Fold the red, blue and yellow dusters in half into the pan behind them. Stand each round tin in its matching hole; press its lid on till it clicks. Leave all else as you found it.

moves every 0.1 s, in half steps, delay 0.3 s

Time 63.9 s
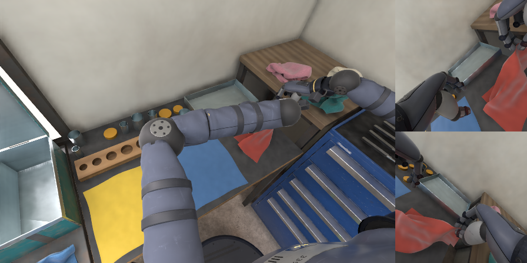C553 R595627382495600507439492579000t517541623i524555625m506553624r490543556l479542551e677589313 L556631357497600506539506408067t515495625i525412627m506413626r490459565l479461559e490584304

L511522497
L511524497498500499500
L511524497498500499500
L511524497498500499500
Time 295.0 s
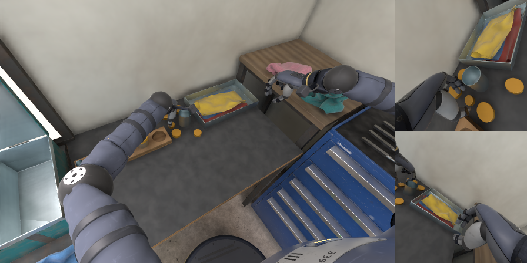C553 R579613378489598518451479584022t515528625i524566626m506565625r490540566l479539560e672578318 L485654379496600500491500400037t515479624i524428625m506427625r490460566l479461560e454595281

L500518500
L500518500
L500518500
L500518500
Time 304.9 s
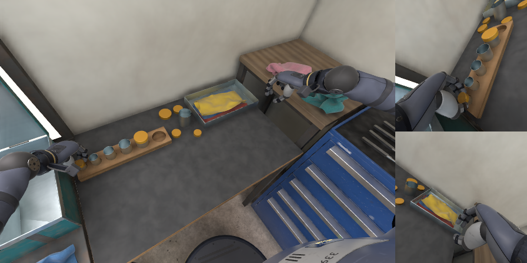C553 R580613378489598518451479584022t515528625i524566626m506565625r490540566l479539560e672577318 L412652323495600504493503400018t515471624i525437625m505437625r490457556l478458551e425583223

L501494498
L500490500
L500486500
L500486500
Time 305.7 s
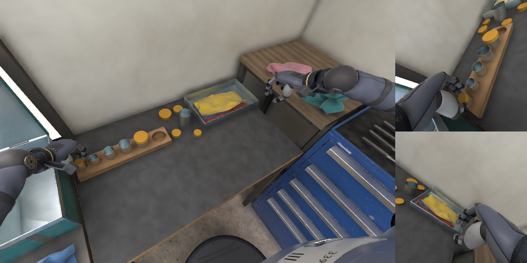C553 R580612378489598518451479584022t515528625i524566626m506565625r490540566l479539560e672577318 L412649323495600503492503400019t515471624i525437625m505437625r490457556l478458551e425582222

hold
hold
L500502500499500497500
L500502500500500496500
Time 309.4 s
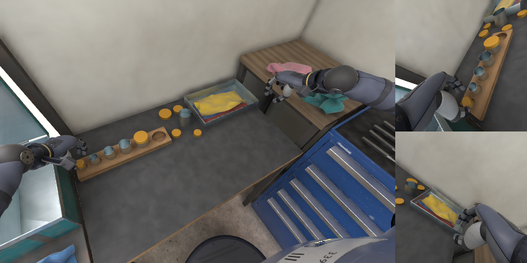C553 R579613378489598518451479584022t515528625i524566626m506565625r490540566l479539560e672577318 L413645324497600503493503400038t515480625i523427625m506426625r490460566l478461559e425582222

L551470523496490503500
L565472531496488503500m500494500
L564484533497488501500
L563492535498488499500e502504530
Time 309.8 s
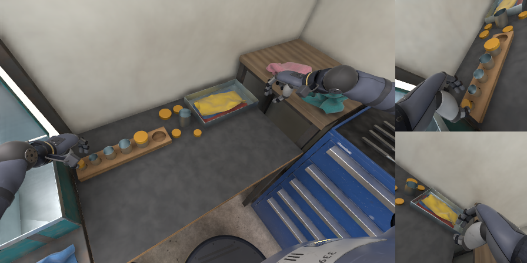C553 R579612378489598518451479584022t515528625i524566626m506565625r490540566l479539560e672577318 L418642326497600502496502400048t515485625i523422626m507421626r490460566l478461559e425581223

L561496531498488499500e502504533
L561496531499488497500e504508534
L560496533501486498500e506508540
L560496533501486498500
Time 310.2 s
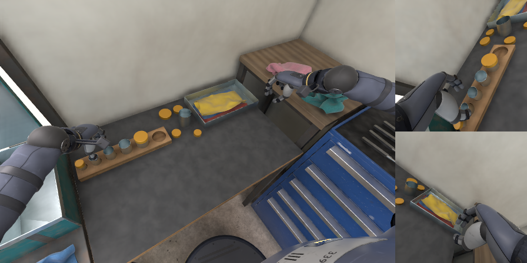C553 R579613378489598518451479584022t515528625i524566626m506565625r490540566l479539560e672578318 L433639334497600499507500400052t515487625i523420625m506419626r490460566l478461559e425582230

L561498534499486497500
L561500534501486498500
L561500534501488498500
L560500533501488498500
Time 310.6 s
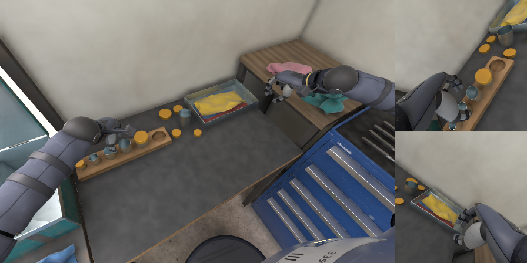C553 R580613378489598518451479584022t515528625i524566626m506565625r490540566l479539560e672578318 L445639340498600499516500401052t515487625i523420625m506419626r490460566l478461559e427584239

L560498535501486498500
L560500535500488500500
L560500535500488500500
L562504536500488500500e531510560
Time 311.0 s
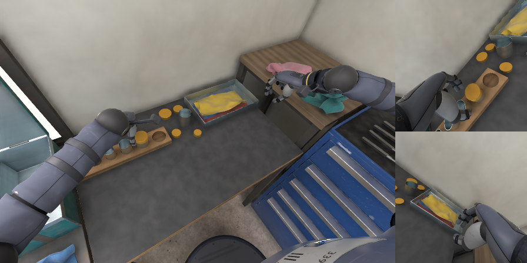C553 R579613378489598518451479584022t515528625i524566626m506565625r490540566l479539560e672578318 L458639348500600500526500403052t515487625i523420625m506419626r490460566l478461559e431588250

L566506538500488500500e536510563
L567510539500488500500e542514564
L565514540500488500500e546516562
L559516537500488500500e545514555
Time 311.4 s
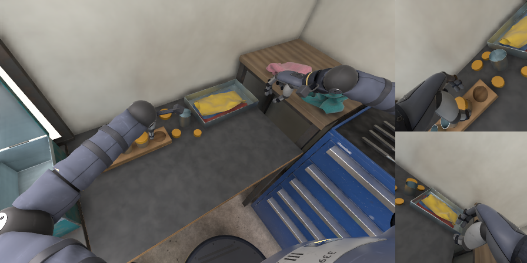C553 R579612378489598518451479584022t515528625i524566626m506565625r490540566l479539560e672577318 L472640356500600500535500406052t515487625i523420625m506419626r490460566l478461559e438591263

L553520532500490500500
L545524527502492501500
L536532522502494501500
L525548516500496500500
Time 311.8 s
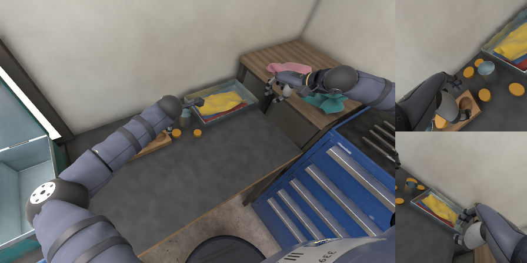C553 R580613378489598518451479584022t515528625i524566626m506565625r490540566l479539560e672577318 L485643364500600500543500410052t515487625i523420625m506419626r490460566l478461559e448594276

L517562511500496500500
L508562507
L504552502
L501536498
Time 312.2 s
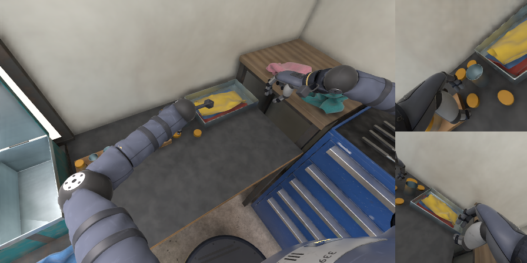C553 R580613378489598518451479584022t515528625i524566626m506565625r490540566l479539560e672578318 L491653368500600500546500411052t515487625i523420625m506419626r490460566l478461559e455600280

L498520499e501502498
L500510500
L500502500
hold
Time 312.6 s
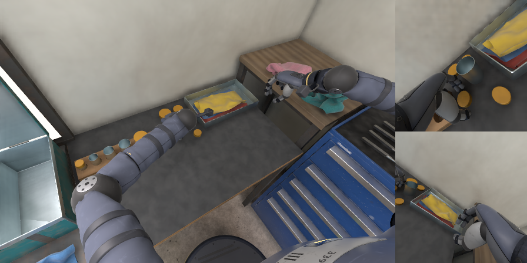C553 R579612378489598518451479584022t515528625i524566626m506565625r490540566l479539560e672577318 L491662368500600500546500411052t515487625i523420625m506419626r490460566l478461559e457603280

hold
Lt500493500i500505500m500505500
hold
Li500505500m500505500
Lt500495500i500505500m500505500
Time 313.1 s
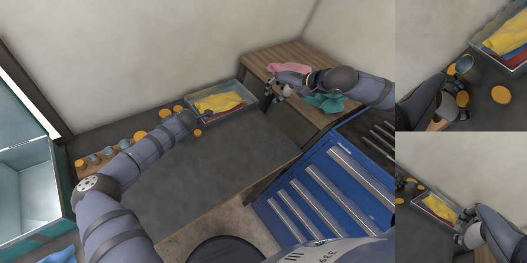C553 R579613378489598518451479584022t515528625i524566626m506565625r490540566l479539560e672577318 L492662368500600500547500411050t515486625i523421625m506420626r490460566l478461559e457603280

Lt500496500i500505500m500505500
Lt500496500i500505500m500505500
Lt500501500i500501500m500502500
Lt501492498i500503499m500503498
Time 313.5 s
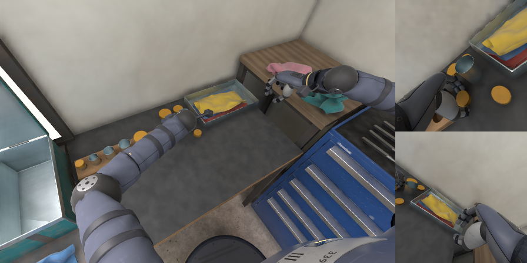C553 R580613378489598518451479584022t515528625i524566626m506565625r490540566l479539560e672577318 L492662368500600500546500411036t515479625i523428626m506428626r490460566l478461559e457603280

Lt501484496i500507498m500506497r500500497l501500498
Lt502478494i499510498m500509497
Lr500500497l501499497
Lm500510498r500500497
Li499511497m500510497l501500498
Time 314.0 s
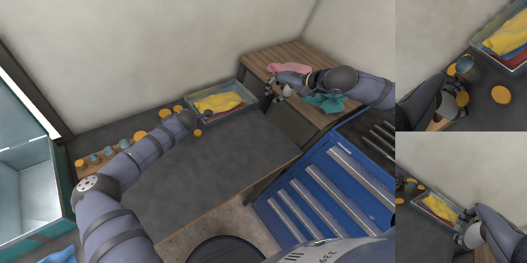C553 R580613378489598518451479584022t515528625i524566626m506565625r490540566l479539560e672577318 L491662368500600500546500411033t515477624i524429625m506428625r490460563l479461558e457603280

Lr500500497l500500498
Lt501484496i499509498m500508497l500500498
Lt501487497i499507498m500507498r500499497l500500498
Ll500499498
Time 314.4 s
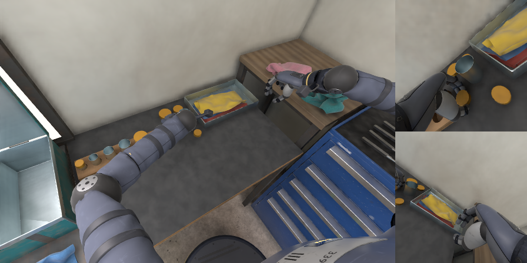C553 R579613378489598518451479584022t515528625i524566626m506565625r490540566l479539560e672577318 L491662368500600500547500411033t515476624i524429625m506428625r490460561l479460555e457603280

L500496500m500506498r500499498l500499498
L500488500i499507499l500499498
L500474500r500499499
L500460500
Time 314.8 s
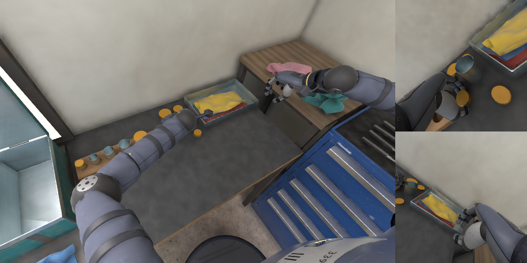C553 R579613378489598518451479584022t515528625i524566626m506565625r490540566l479539560e672577318 L492662368500600500547500411033t515477624i524429625m506429625r490459558l479459553e457603280

L494450494
L483442486500502500500r499499499
L470444479
L460452473500502500500
